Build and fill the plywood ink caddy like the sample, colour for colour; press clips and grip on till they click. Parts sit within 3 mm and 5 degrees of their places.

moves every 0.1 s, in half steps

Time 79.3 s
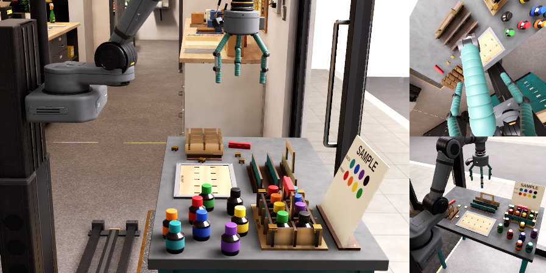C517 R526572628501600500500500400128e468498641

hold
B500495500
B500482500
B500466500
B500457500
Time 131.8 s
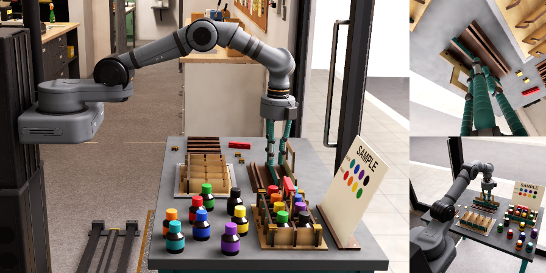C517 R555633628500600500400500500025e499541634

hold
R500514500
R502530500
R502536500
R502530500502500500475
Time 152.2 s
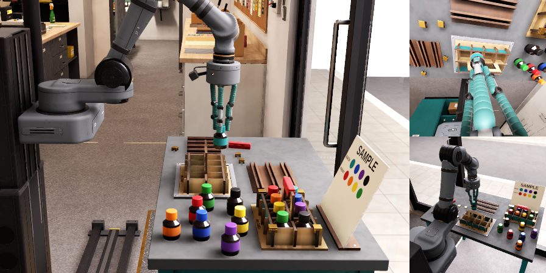C517 R514612641500600500576500435026e465505637

R481560565500496498500
R480544543
R487528521
R494514506
hold
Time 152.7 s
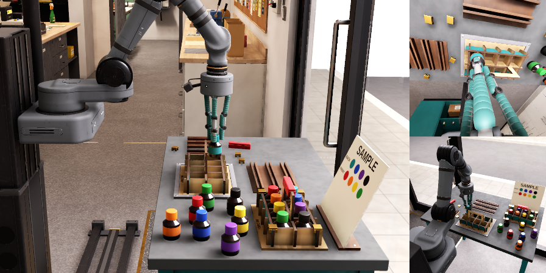C517 R511621649500600500577500436026e468507643

R500500500
R500500500
hold
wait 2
R496502502
R494504502
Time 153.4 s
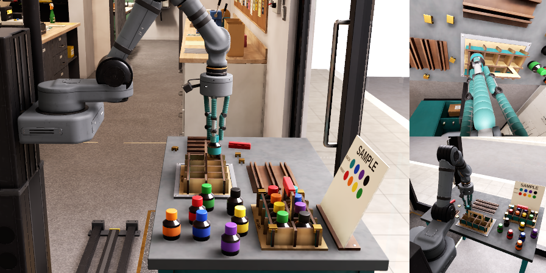C517 R510622649500600500577500436026e468507643

R496508502
R498512500
R500520500
R500526500
R500534500
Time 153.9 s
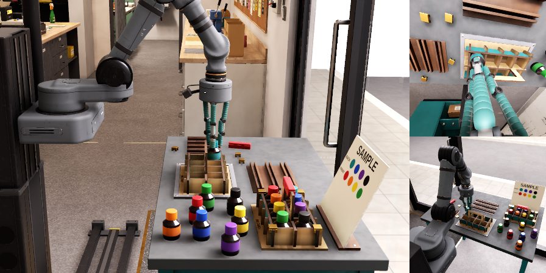C517 R510627649500600500577500436026e471508644

R500538500
R500534500
R498526500
R498514500
hold
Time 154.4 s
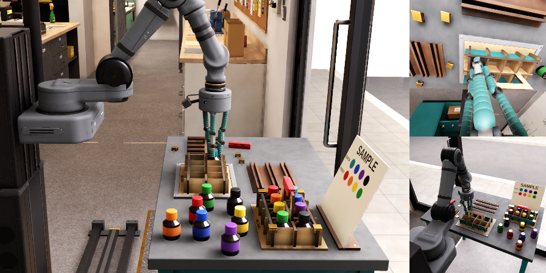C517 R510634649500600500577500436026e476512645

hold
R500502500500500500510
R500502500500500500507
hold
hold
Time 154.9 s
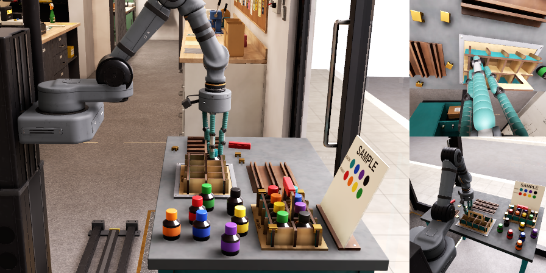C517 R510634649500600500577500436033e476512645

hold
hold
R500474500
R504448494500504500500
R518434469500518500500
R527438439500536502503
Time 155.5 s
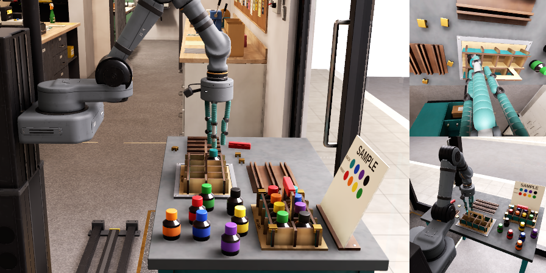C517 R512623645501600500571499429033e471508642

R521452409500552502500
R502468392500560500504
R484480385500564500500
R474490386500564500500
R472498386500564500500
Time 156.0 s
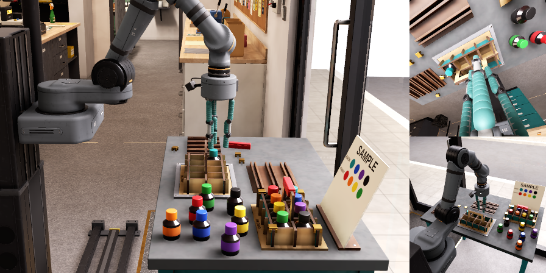C517 R510617616501600501522501402037e466506627

R472504386500562502500
R472512388498560502503
R474518388498560500500
R474524390498560500500
R472526390498560500500
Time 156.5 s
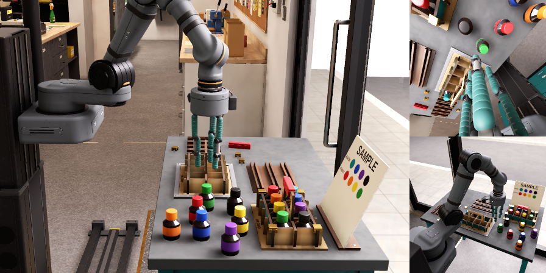C517 R503621586500600501465501406040e465508610

R472528388498560500500
R474526390498560500500
R477524407498552500500
R482520425498542500500
R489512451498526500500
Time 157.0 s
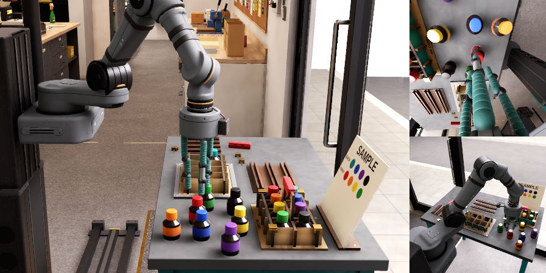C517 R497627561500600501426500433040e465514592

R493506474498514500500
R497502490
R500500496500502500500
hold
hold
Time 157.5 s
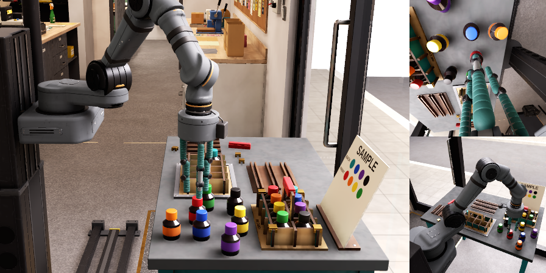C517 R496628559500600501423500436040e465515589

R500500502
hold
hold
hold
R500514502
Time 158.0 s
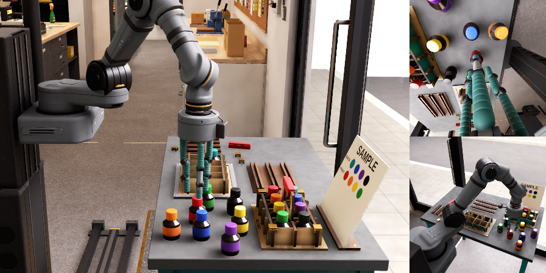C517 R496628559500600500423500436040e465515590

R502530506
R502536504
R500530502500500500482
R500518500
R500506500
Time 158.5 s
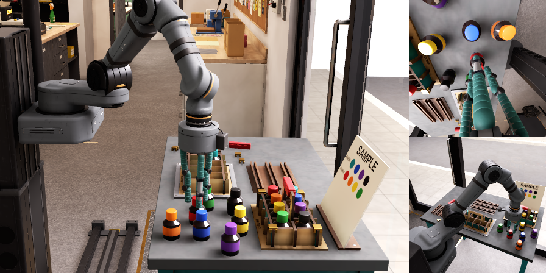C517 R496635559500600501423500436031e468518588

hold
R500500500
hold
R500500500500500500495
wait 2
R500472504
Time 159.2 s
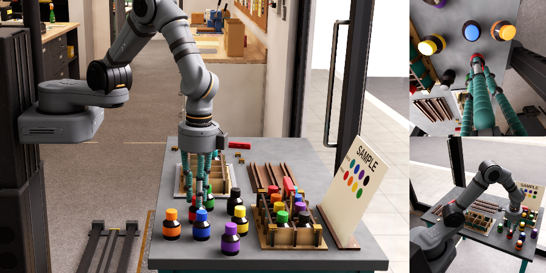C517 R496635560500600501423500436026e468518588

R499442510
R498416532
R495406556
R494416582
R495440600500500502500
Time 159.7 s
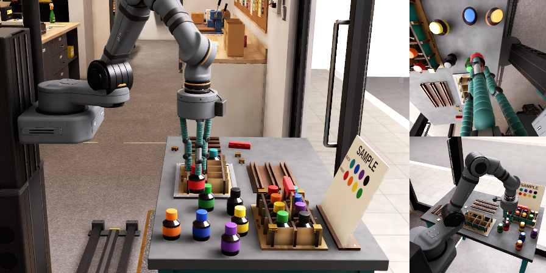C517 R495615571501600500423501436026e459507602

R494470614
R492494622
R492506624
R492510622
R492510622
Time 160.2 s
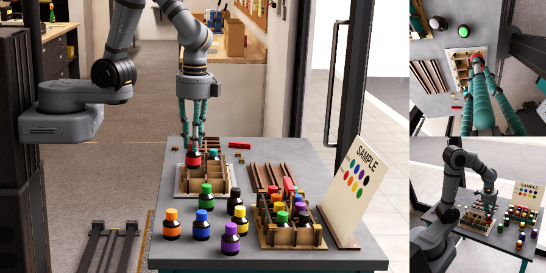C517 R493612602500600499423500436026e453501624

R492510622
R492512624
R494512622
R502512618
R512514611
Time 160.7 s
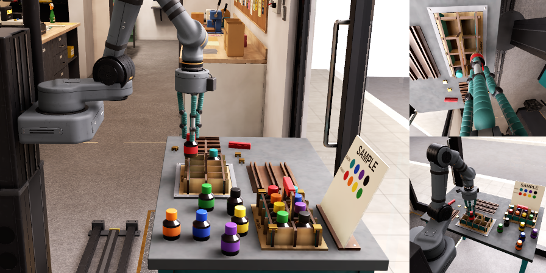C517 R492616635500600500423500436026e451501642

R522522587
R523528557
R519522527
R508512508
R502504500
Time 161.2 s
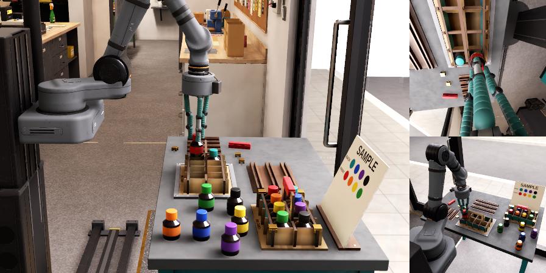C517 R496621649500600500423500436026e457503650

hold
hold
hold
hold
R502500498
R504502498
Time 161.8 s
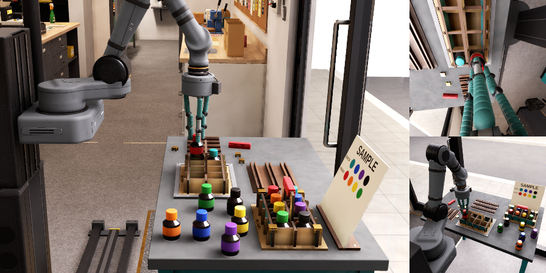C517 R496622649500600500423500436026e458503649

R504506498
R502512500500500498500
R500520500
R500526500
R500534500
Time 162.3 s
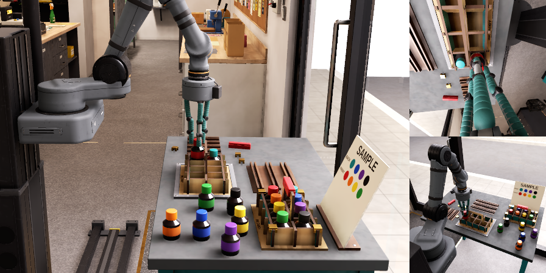C517 R497626649501600501423501436026e461505649

R500538500
R498534500
R498526500
hold
R500502500
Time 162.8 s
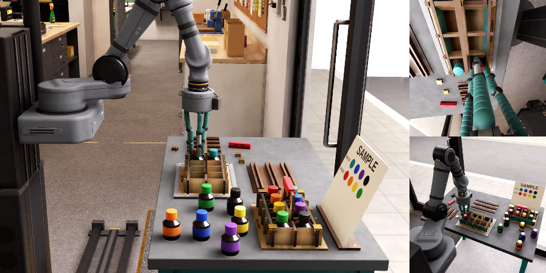C517 R497634649501600501423501436026e468508649

hold
R500500500
R500500500500500500510
R500500500500500500507
hold
hold
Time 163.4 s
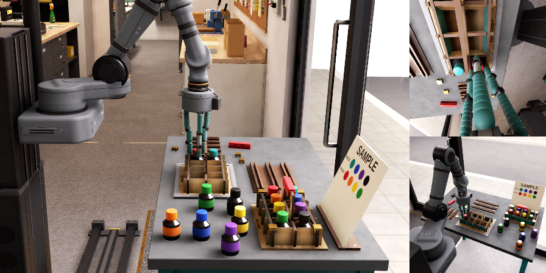C517 R497634649501600501423501436033e468508649

hold
hold
R500474500
R500446496500498500500
R501418482500492500500
R500410460500486502500e435472483
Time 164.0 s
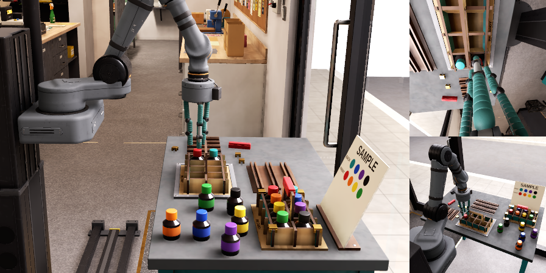C517 R497623648501600500425501434033e459504648

R502430428500474502500
R501460400500464502503
R502484384500458502500
R502494380500458500504
R500498382500458500500
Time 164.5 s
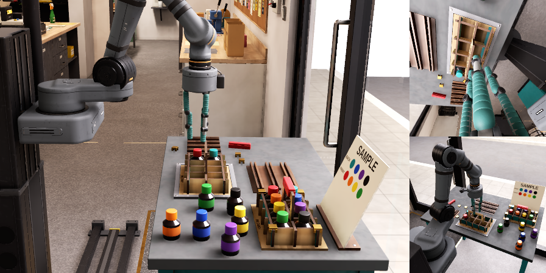C517 R498613622501600501449501414037e453501634

R500500382500456500500
R502508382500456500500
R502514382498456500500
R502518384498458500500
R502520388498458500503
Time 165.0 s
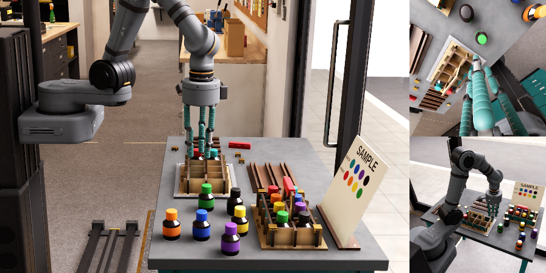C517 R498615593500600501483501401037e458504613

R502522386500458500500
R502522384500458498500
R502522382498458498500
R500522386498458498500
R502524390498458498500
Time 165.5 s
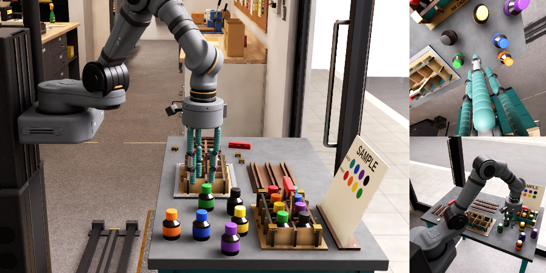C517 R498621559500600501526501403040e463512589

R501526394498460498500
R502526416498468500500
R501524440498478500500
R502516468498488498500
R501506484498494498500
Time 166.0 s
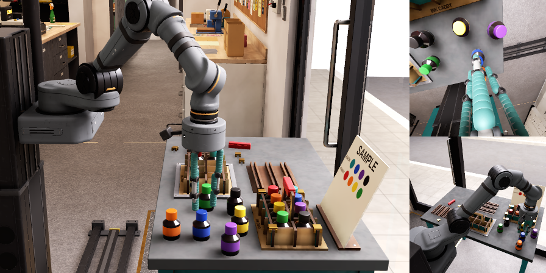C517 R499627539499600501550501413040e464521574

hold
hold
hold
R500502500
hold
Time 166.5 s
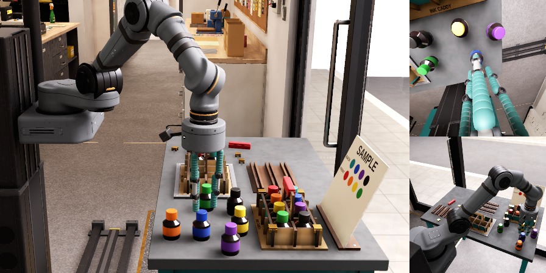C517 R499627539500600500551500414040e464521574

R500500500
hold
hold
R500516500
R502530502
R502534502
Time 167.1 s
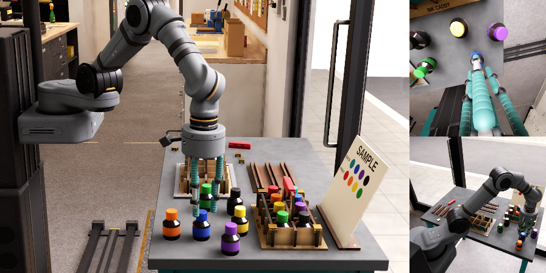C517 R499632539500600500551500414040e465523573

R500528500500500500482
R498518500
R500508500
hold
hold
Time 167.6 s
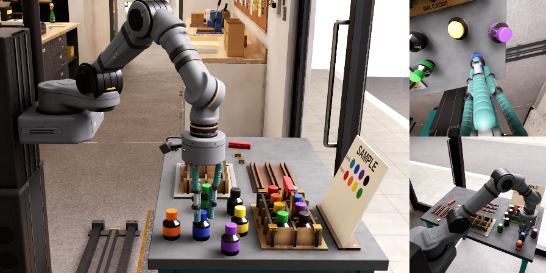C517 R499635539500600500551500414026e467525572

hold
hold
R500500500500500500495
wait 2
R502472502
R503442512
R509430549
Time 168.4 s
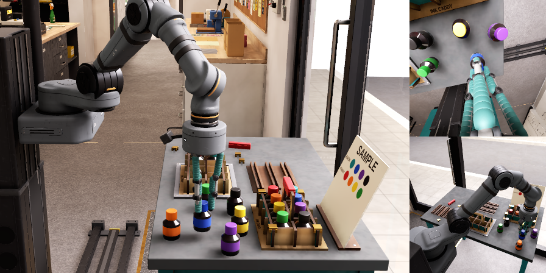C517 R499629540500600500551500414026e465522574

R516434587
R522444609500500504500
R524452615
R522464617
R522472619502500502500
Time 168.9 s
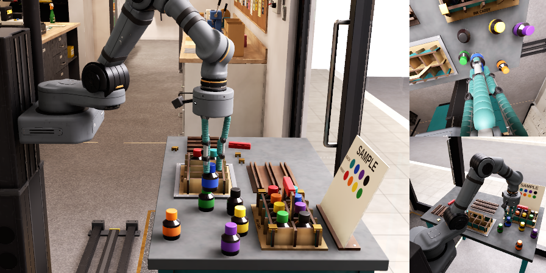C517 R505614570499600499550500414026e463510595

R524486623502500504500
R526498625
R526506623
R524510623502500502500
R524514623
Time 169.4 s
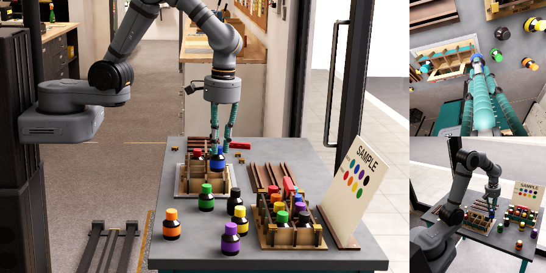C517 R511615603496600500550502414026e467508615

R524516623500500502500
R516514621500500502500
R506514618
R491516598
R480516567
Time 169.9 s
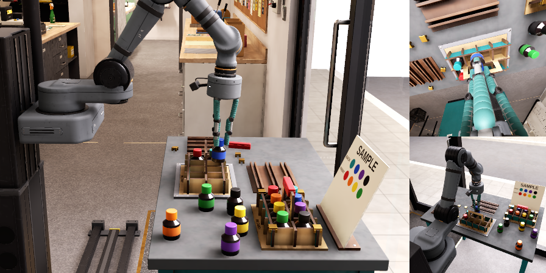C517 R513619633495600499550502414026e471508633

R484514535502500502500
R493510512
hold
hold
hold
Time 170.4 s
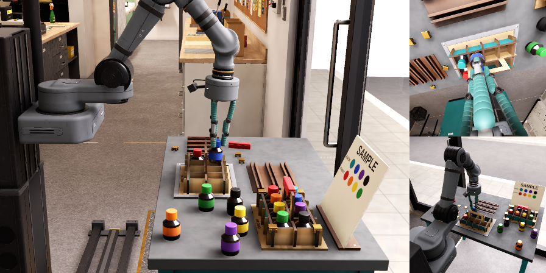C517 R511621636494600500550503414026e471509636

hold
R500500500
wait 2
R496502500
R494504500502500498500
R496508500
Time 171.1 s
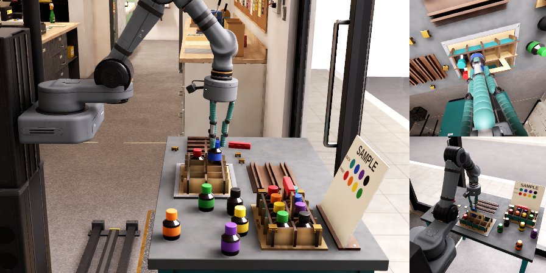C517 R511622636495600501550503414026e471508635

R498512500
R500520500
R500526500
R498534500
R498536500
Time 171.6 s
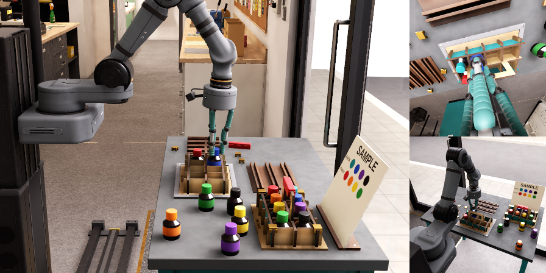C517 R510629636495600501550503414026e475511635

R500532500
R500524500
R498512500
R498504500
hold
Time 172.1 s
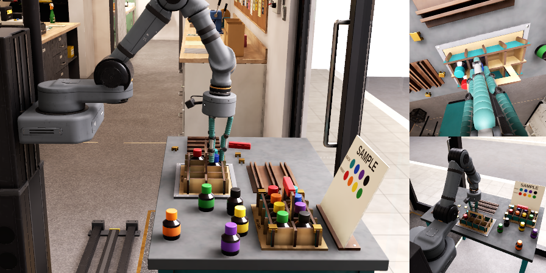C517 R510633636496600501550503414026e478513635

hold
R500500500500500502510
R500500500500500502507
hold
hold
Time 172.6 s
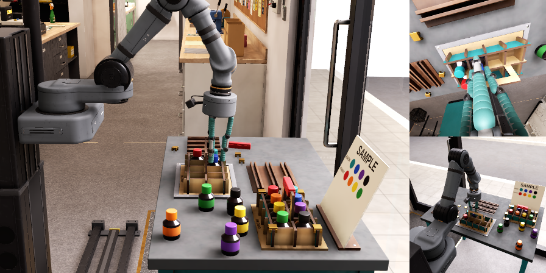C517 R510634636495600501550504414033e478513635

hold
hold
R500476500
R502448498
R507426486500504498500
R512422471498510500500
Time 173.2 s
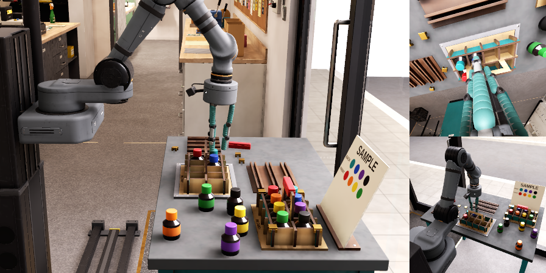C517 R511622634496600501549503413033e472509635

R515448437498520500500
R511478404498530500503
R490496387500536500500
R468498388500536500504
R456502392498534498500
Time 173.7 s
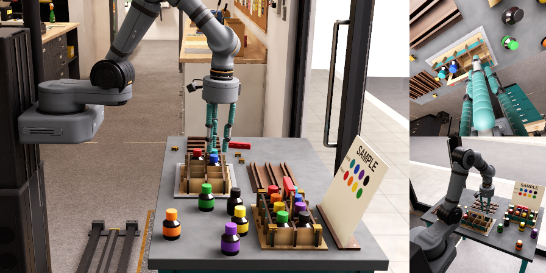C517 R509617608496600501522502402037e467507621

R455506394496532498500
R455514394496534500500
R456518392498534500500
R456518392498534500500
R456518392498532498503
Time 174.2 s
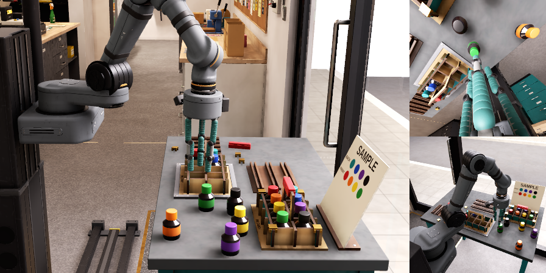C517 R498620582498600501494501400037e462507604

R457518396498532498500
R457518394498534500500
R458518392498534500500
R457520394498534498500
R461518406498530498500
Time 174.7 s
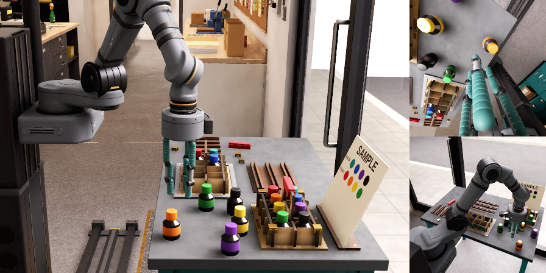C517 R485626550499600501460501408040e458512585

R466514420498524498500
R477508445498516500500
R486504467498510500500
R495502486498506500500
hold
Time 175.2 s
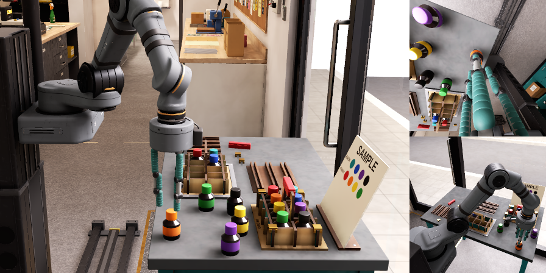C517 R481628540500600501450501414040e455515575

hold
hold
hold
R500516500
R500530498
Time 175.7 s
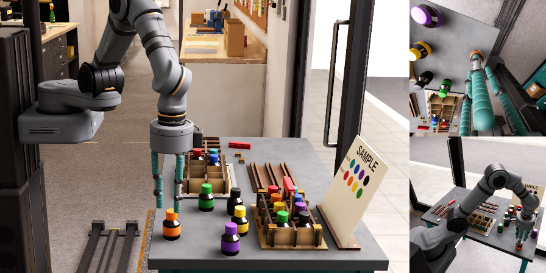C517 R481630540500600500450500413040e455516575

R502534500
R502528500500500500482
R500518500
R498508500
hold
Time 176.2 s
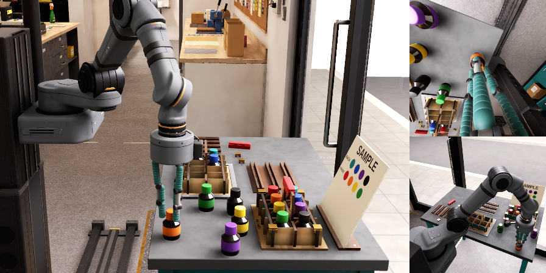C517 R481635539500600500450500413026e457519572

R500500500
hold
hold
R500500500498500500495
hold
R500500500500500500500
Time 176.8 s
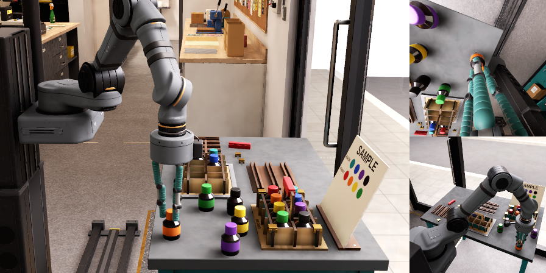C517 R481635540500600500450500413026e457519573

hold
hold
R502472502
R501446514
R505444550
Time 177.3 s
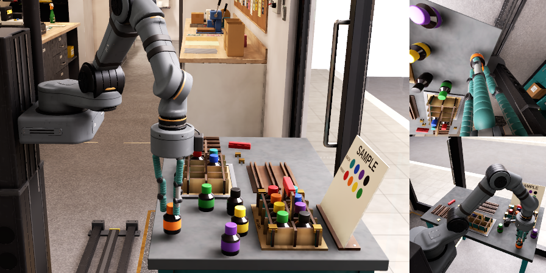C517 R481631540500600500450500413026e456515576

R509458591500500498500
R516472613
R516482621
R514486623502500500500
R514486619
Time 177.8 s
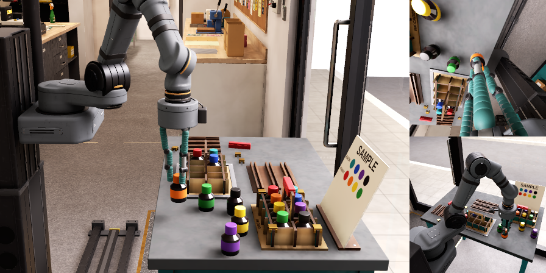C517 R484622569502600499450500413026e454506598

R514486619502500498500e497482590
R516488623e495484590
R516492623
R514494621500498498500
R514496619
